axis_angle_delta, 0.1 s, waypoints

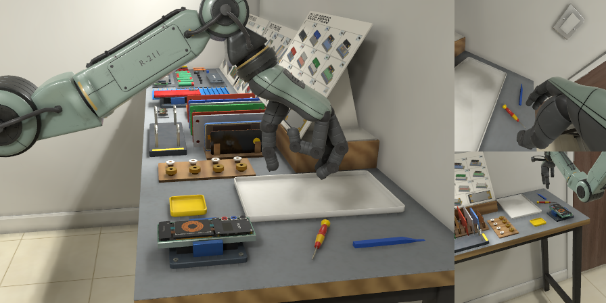R 707 -251 144, -1 1 -100, 73 -69 -1, 59, tips 20 16 149, 31 93 150, 8 96 150, -14 48 80. Base. Camera 245 -787 425, 49 80 -35, 85 -52 0

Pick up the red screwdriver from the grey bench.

position: 4.6 -1.0 -3.2; rotation: -0.11 -0.06 -0.99 6.1; gripper: 3.6; thumb: 0.0 1.2 0.0; index: 0.0 -1.1 0.0; middle: 0.0 -1.5 0.0; ring: 0.0 0.0 0.0
base: 0.1 0.0 0.0
